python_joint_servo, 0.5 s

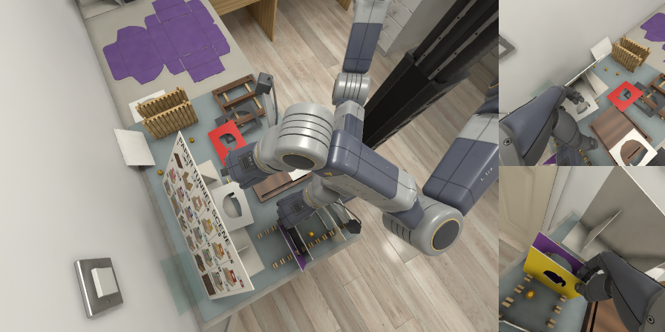R joints -56 48 12 53 -32 -75 47, 501 197 112, -6 2 -100, 100 2 -6, 0, tips 16 40 124, 24 54 125, 6 54 125, -10 43 56, -22 42 51. L joints 18 75 -51 75 62 -98 37, 553 48 326, -35 -18 -92, -93 22 30, 80, tips 15 2 124, 23 -91 125, 6 -96 125, -10 -40 66, -21 -39 60. Torso joints 654. Base. Camera 640 211 813, -14 -30 -94, -89 46 -1
right.servo_j([-0.976, 0.830, 0.206, 0.918, -0.564, -1.306, 0.824])
right.gripper.move(0.000)
right.move_thumb(0.016, 0.040, 0.124)
right.move_index(0.024, 0.054, 0.125)
right.move_middle(0.006, 0.054, 0.125)
right.move_ring(-0.010, 0.043, 0.056)
right.move_little(-0.022, 0.042, 0.051)
left.servo_j([0.306, 1.310, -0.891, 1.307, 1.079, -1.706, 0.654])
left.gripper.move(0.080)
left.move_thumb(0.015, 0.002, 0.124)
left.move_index(0.023, -0.091, 0.125)
left.move_middle(0.006, -0.096, 0.125)
left.move_ring(-0.010, -0.040, 0.066)
left.move_little(-0.021, -0.039, 0.060)
torso.move(0.654)
base.move(0.000, 0.000, 0.000)

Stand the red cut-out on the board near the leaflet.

right.servo_j([-0.986, 0.841, 0.241, 1.024, -0.570, -1.394, 0.744])
right.gripper.move(0.011)
right.move_thumb(0.015, 0.034, 0.124)
right.move_index(0.024, 0.059, 0.125)
right.move_middle(0.006, 0.060, 0.125)
right.move_ring(-0.010, 0.042, 0.059)
right.move_little(-0.022, 0.041, 0.054)
left.gripper.move(0.037)
left.move_thumb(0.015, -0.020, 0.124)
left.move_index(0.024, -0.068, 0.125)
left.move_middle(0.006, -0.072, 0.125)
